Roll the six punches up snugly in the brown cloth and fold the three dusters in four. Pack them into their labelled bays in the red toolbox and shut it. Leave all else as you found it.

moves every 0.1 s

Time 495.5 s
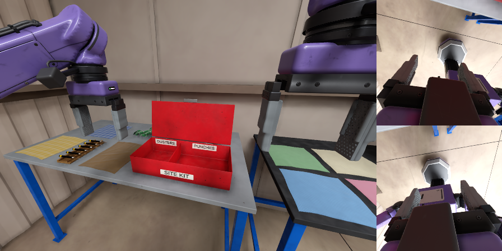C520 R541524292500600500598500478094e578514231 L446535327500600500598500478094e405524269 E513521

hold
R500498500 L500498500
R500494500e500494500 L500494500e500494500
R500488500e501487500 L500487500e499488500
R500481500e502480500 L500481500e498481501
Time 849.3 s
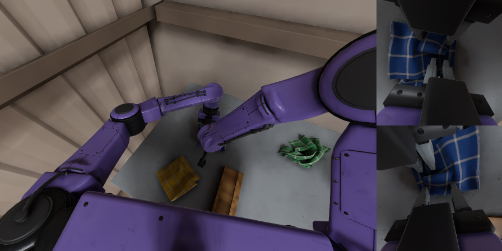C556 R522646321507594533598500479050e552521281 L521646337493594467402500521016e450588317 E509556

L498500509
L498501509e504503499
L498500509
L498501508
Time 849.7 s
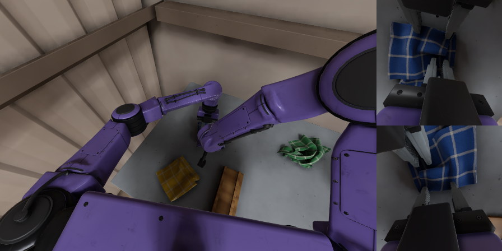C556 R522646321507594533598500479050e552521281 L520646339493594467402500521016e451588316 E509556

L498500507500500500500
L498500506
hold
L499500502
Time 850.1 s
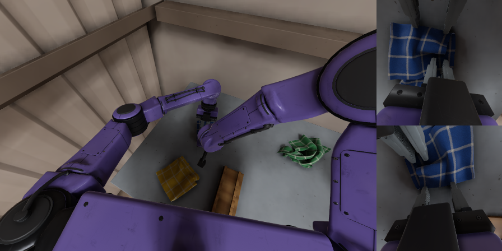C556 R522646321507594533598500479050e552521281 L519646342493594467402500521016e452588316 E509556

hold
L500500501
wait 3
R500498500
R500496500
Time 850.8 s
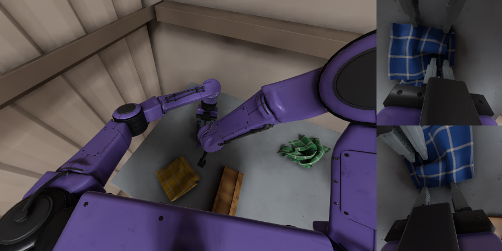C556 R522646321507594533598500479050e552521281 L519646342493594467402500521016e452588316 E509556

R500492500
R499488500
R497484502
R496482505
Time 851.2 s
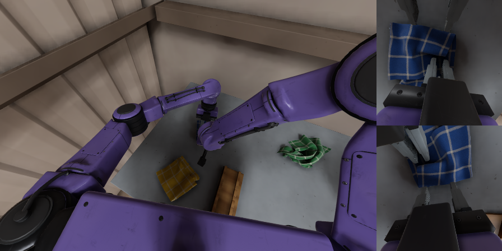C556 R522643321507594533598500479050e555519279 L519646342493594467402500521016e452588316 E509556

R496487512
R497493519e510505506
R498501519e506509510
R499507514e501509509
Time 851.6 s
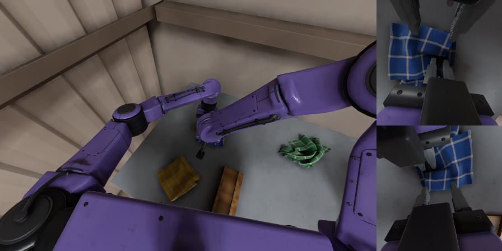C556 R521639327507594533598500479050e558520281 L519646342493594467402500521016e452588316 E509556

R499512506e495508508
R499515501e491508507
R500514500e491507505
R500513500e492506504
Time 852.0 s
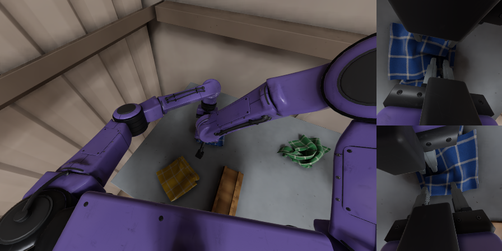C556 R520644329507594533598500479050e556523284 L519646342493594467402500521016e452588316 E509556

R500509500e494505503
R500507500e496503503
R500504500e497502502
R500503499e498502501
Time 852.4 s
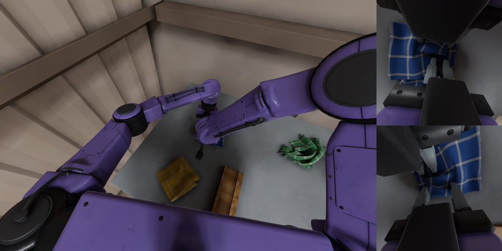C556 R520646329507594533598500479050e554524285 L519646342493594467402500521016e452588316 E509556

Re498502501 L500501500
hold
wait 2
L500500502
L499500503
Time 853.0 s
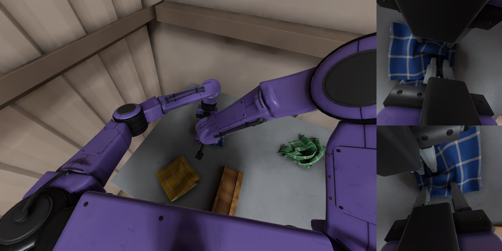C556 R520646329507594534598500479050e554524285 L519646342493594467402500521016e452588316 E509556

L499500505
L498500506
L498500508
L498500509
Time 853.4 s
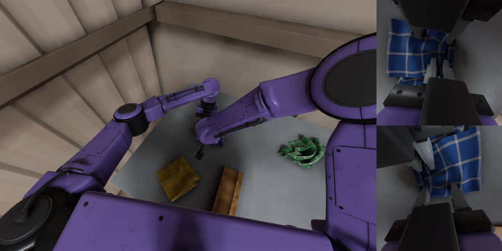C556 R520646329507594534598500479050e554524285 L519646344493594467402500521016e453587316 E509556

L498500509
L498500508
L499500506
L499500504
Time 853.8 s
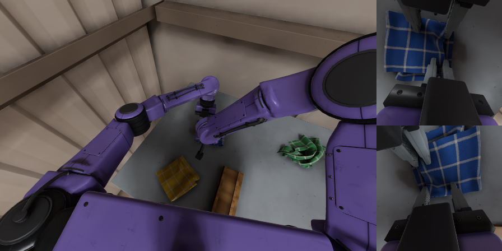C556 R520646329507594534598500479050e554524285 L518646347493594467402500521016e454587316 E509556

L500500503
hold
hold
hold
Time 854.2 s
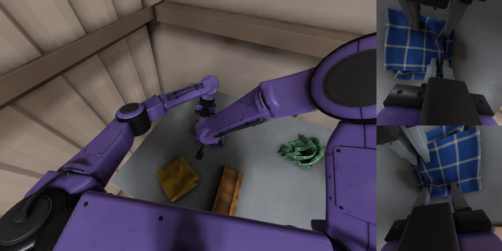C556 R520646329507594534598500479050e554524285 L518646348493594467402500521016e455587316 E509556

R500501499500500500494 L500499500500500500514
R500498498499500500500 L500496501501500500500
R501493498498500500494 L500492502502500500500
R501487497497500500500 L501487502503500499500
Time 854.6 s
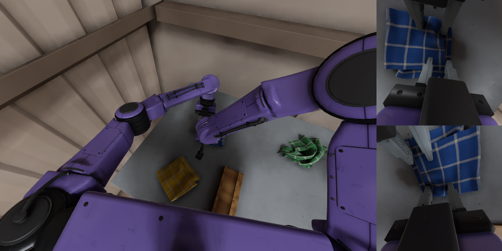C556 R520645328507594533598500479038e555524284 L518645348493594468402500521030e454586316 E509556

R501480497496500501497 L501482502504500499500e492494503
R501474497494499501500 L499478502505499499500e487493503
R502466498492495501500 L491474502508495499500
R502461499490491501500e546500495 L483472502510491499500
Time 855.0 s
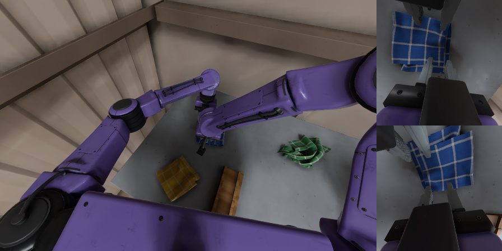C556 R521638327506596528598500480035e565521282 L518638349494596473402500520030e449583318 E509556

R501462501489486500500 L475474501511486500500
R501466502489483500500 L471478499510483500500
R502472503490482500500 L469483499508482500500
R502475504492482499500 L468485499507481501500e460489497
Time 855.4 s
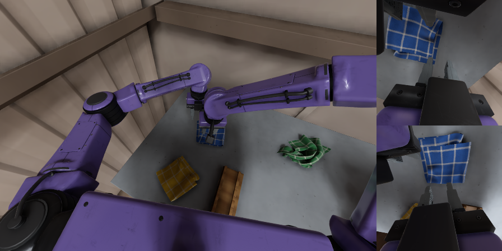C556 R521624328501599515600499497035e579523281 L509629349499599486400499503030e433577319 E509556

R503478504493481499500 L468486498506480501500e462490495
R503479505493481499500 L468486497506480501500e463491493
R503482504494480499500 L468488497505480501500
R503484505495480499500 L469488497504480501500
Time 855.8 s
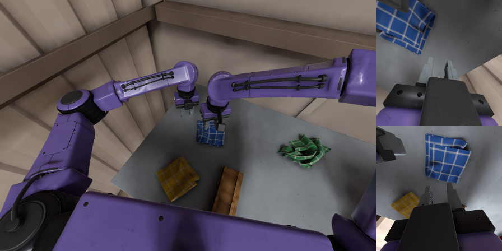C556 R522616329500600506598499522035e585526281 L497624348501600495402499478030e419574317 E509556

R503486506496480499500 L469489497503480501500
R504489507496480499500e507511505 L470488496503480501500
R505492507497480499500e508512505 L473488496502481501500
R507495508499480500500 L474487496501481501500
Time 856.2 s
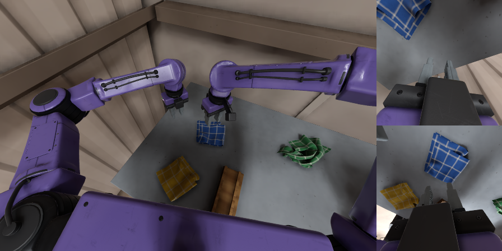C556 R524611332500600500587500549035e587529283 L485619347500600501413501451030e408569313 E509556

R510497508500480500500 L476488495500481500500
R513498507500480500500 L477487495499481500500e481491489
R517498507500480500500 L478488495499481500500e482494489
R520498507500480500500 L479489495499482500500
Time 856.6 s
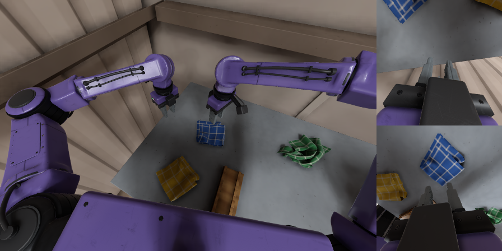C556 R528610335500600500571500570035e591533283 L476614345501600500427501431030e401566308 E509556

R523499507500479500500 L481490495500482500500
R524499506500479500500 L482490495500482501500
R526499506500480499500 L484491495500483501500
R525499506500482499500e518512495 L485491496500484500500
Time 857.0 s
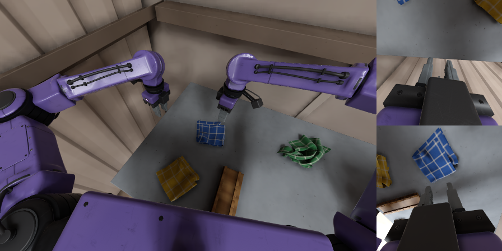C556 R537609337500600500550500586035e598537282 L469610343500600501445501417030e395563304 E509556

R523500505500484500500 L487493496499486500500
R519500504500487500500 L490495497499489500500
R513500503500491500500 L494497498500493500500
R508500502500494500500 L497498498500495500500
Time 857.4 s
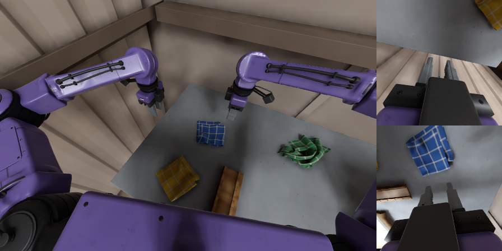C556 R544609339500600500534500594035e603540280 L465609342500600501458501409030e392561301 E509556

R504500501 L498499499
hold
hold
hold
hold
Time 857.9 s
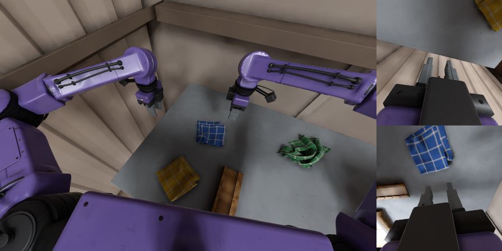C556 R546609339500600500532500595035e604541280 L465608342500600500460501408030e392561301 E509556

B500500493
B500500481
B500500466
B500500453
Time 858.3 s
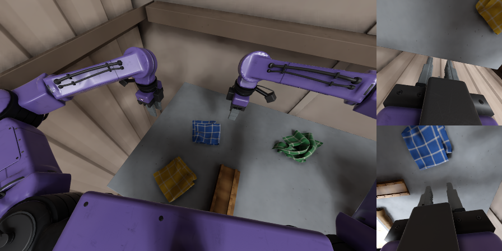C556 R546609339500600500532500595035e603541282 L465608342501600500460501408030e391561299 E509556

R503500499 L503500500 B500500441
B500500433
B500500427
B500500423
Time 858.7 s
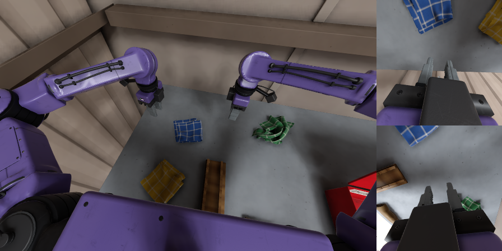C556 R546609339500600500532500595035e604541279 L465608342500600500460500408030e392561301 E509556

L501499499500501500500 B500500421
B500500423
B500500428
L499500500 B500500435
